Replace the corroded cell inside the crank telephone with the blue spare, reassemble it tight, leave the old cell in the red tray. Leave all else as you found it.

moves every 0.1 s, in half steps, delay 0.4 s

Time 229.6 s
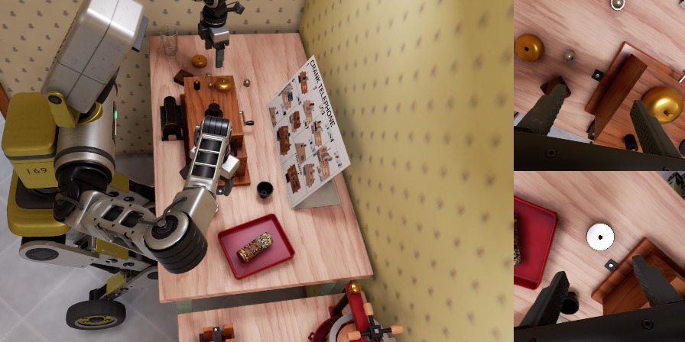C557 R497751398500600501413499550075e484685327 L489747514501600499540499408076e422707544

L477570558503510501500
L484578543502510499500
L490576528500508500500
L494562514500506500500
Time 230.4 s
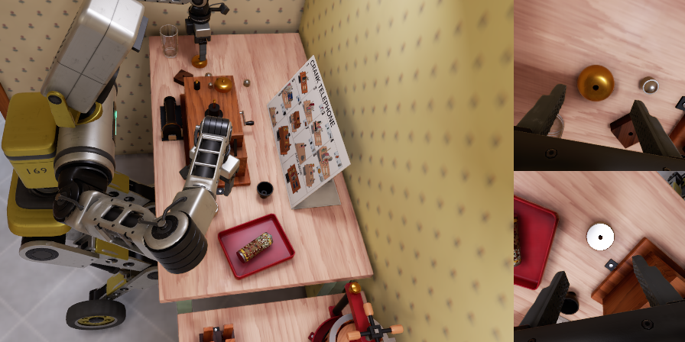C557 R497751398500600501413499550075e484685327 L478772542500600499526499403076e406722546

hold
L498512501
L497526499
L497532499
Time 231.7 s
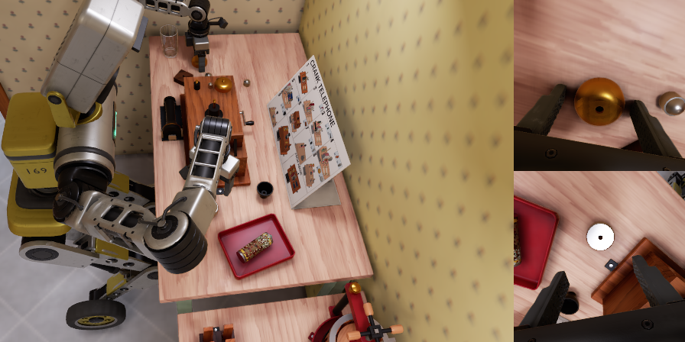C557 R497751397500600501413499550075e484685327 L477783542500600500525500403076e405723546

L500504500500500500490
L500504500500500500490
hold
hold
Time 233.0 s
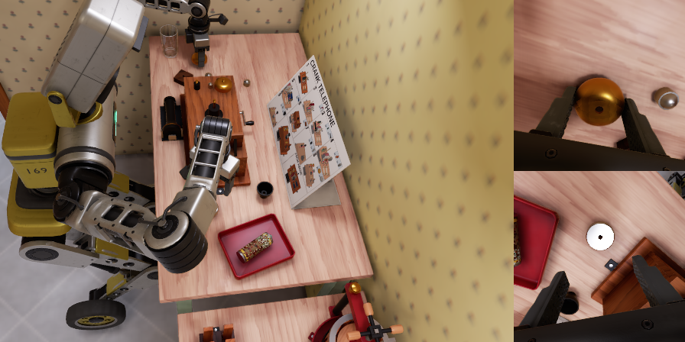C557 R497751398500600501413499550075e484685327 L477776541500600500528500404054e405722546

L504448402500472500500e541464497
L503452400501472502500e545454496
L503452400498472501500e549446490
L505456398498472501500
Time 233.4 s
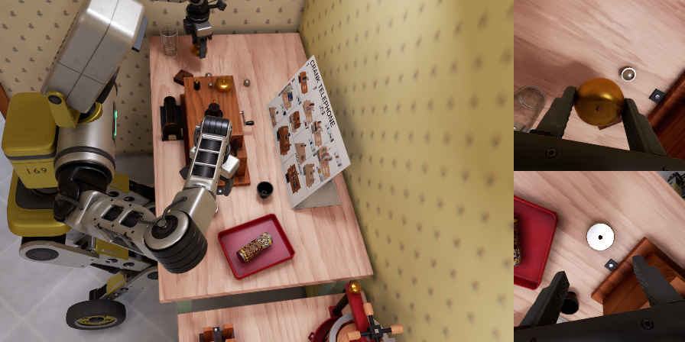C557 R497751398500600500413499550075e484685327 L478758528501600500546500411054e411718546

L505458398498472501500
L504466402498474501500
L504478415497478499500
L502498442497484499500
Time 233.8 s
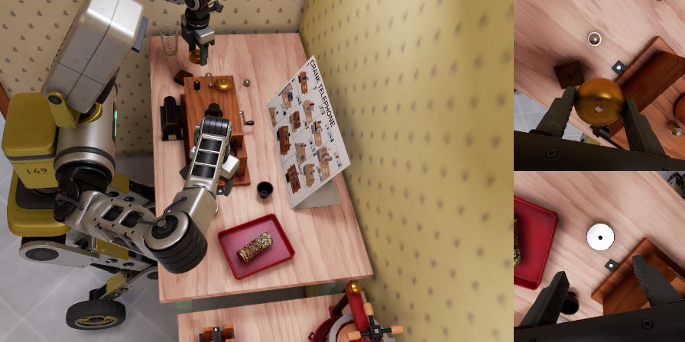C557 R497751398500600500413499550075e484685327 L479747506500600501563500423054e422707544

L502516468498492501500
L502516487498496501500
hold
L500500500
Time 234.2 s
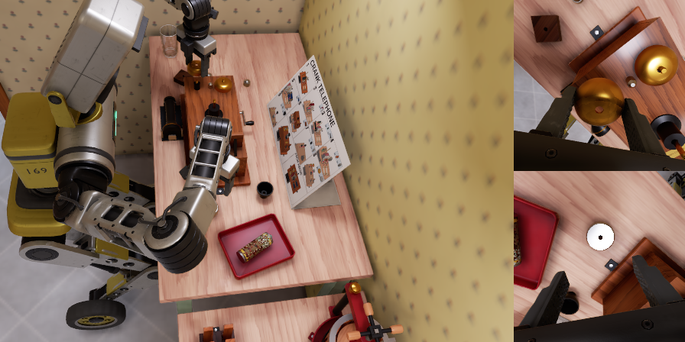C557 R497751397500600500413499550075e484685327 L479741487500600501576500435054e432698540

hold
L500502500
L501510502
L501520502
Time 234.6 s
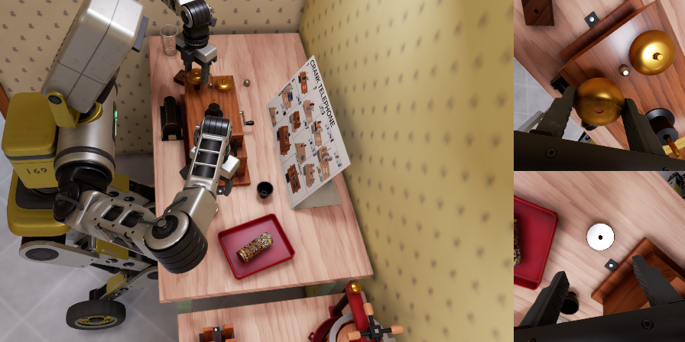C557 R497751398500600501413499550075e484685327 L480744484500600500578500437054e433698539

L500528500
L500532500
L500530500e500502500
L500524500500504500500
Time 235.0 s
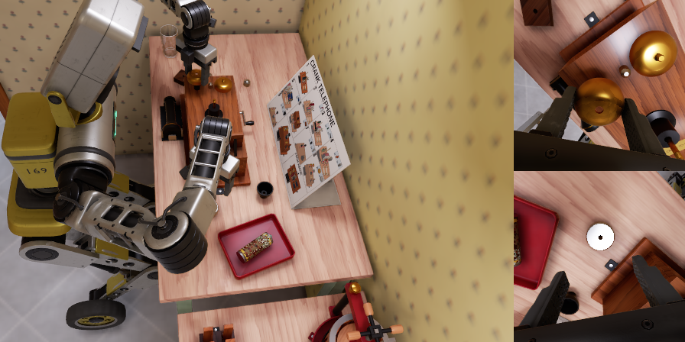C557 R497751398500600501413499550075e484685327 L480746485500600500578500437054e433699540

L500516500502516499500
L500510500500530500500
L500504500500538500500
L500502500500538500500
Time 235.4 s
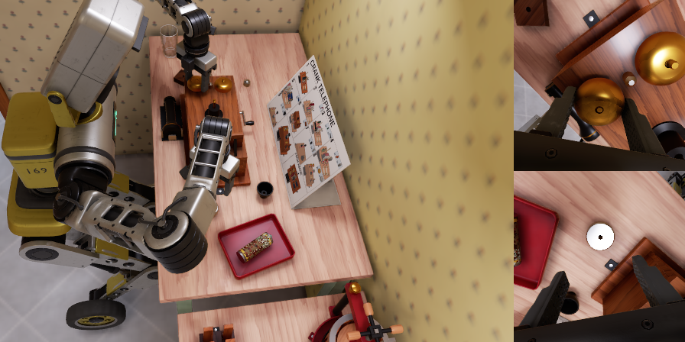C557 R497751398500600501413499550075e484684327 L480752485500600500577500436054e433700540

L500502500500532500500
L500502500500526500500
L500502500500514500500
hold
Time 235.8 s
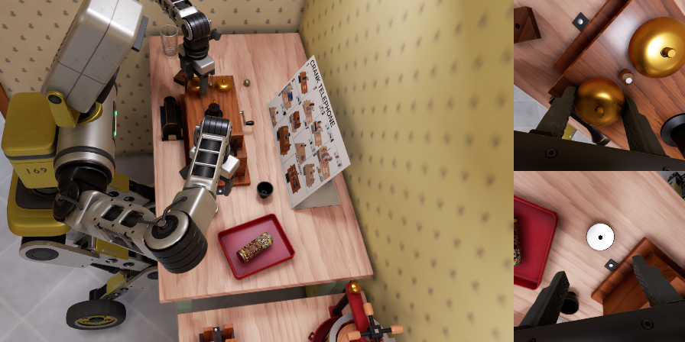C557 R497751398500600501413499550075e484684327 L480754485500600500559500419054e434701540

hold
R500512500500468500500 L500502500500500500519
R497524499500436500500e510518499 L500498500
R497528497500424500500e511522496 L500476500
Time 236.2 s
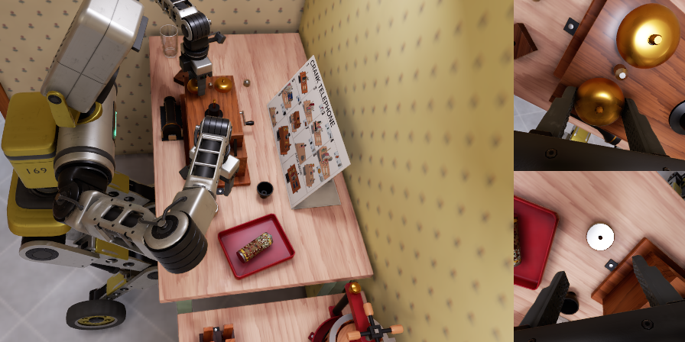C557 R497751398500600501413499550075e484684327 L480754485500600500548500413054e434701540

R495528497500424500500e511524496 L501452502
R495528497500424500500e511524496 L508450510500494500500
R497528499500424500500e511524496 L518462524500488500500
R497528499502424499500e510524497 L537480549500480500500
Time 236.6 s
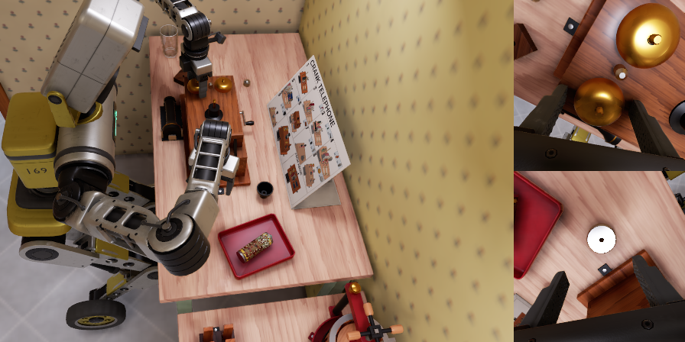C557 R496755397500600500401499515075e486688327 L480752485500600500548500412073e434701540

R496528499502422499500 L553496571500474500500
R496528499500422500500 L561510583501472502500
R497528499500424500500 L564520588500470500500e503508501
R497528497500424500500 L564528588502468499500
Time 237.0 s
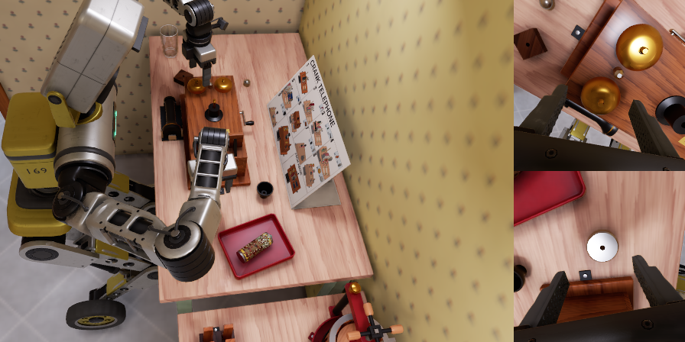C557 R496761397499600500409500459075e488693326 L484743490500600500556500417073e433699540

R495526497500424500500e506516500 L564532587502468499500
R497528497500424500500e506514498 L559544580502470499500
R497528499502424499500 L552552569501472497500
R495528497502426499500 L534554546501478497500
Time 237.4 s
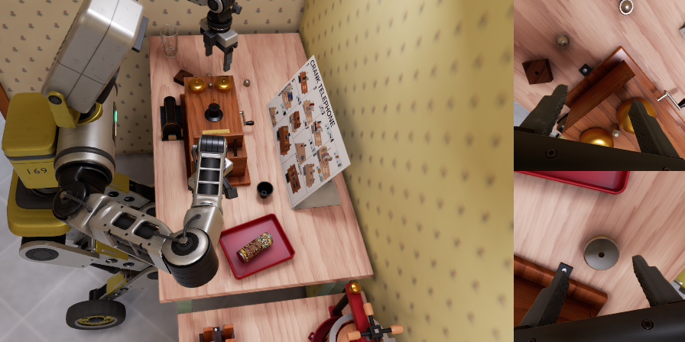C557 R495767396499600500447500415075e490699326 L497747509500600500573500431073e433702541

R495524497500432500500 L518546522500484500500
R497514499500458500500 L507528508
hold
R500500500
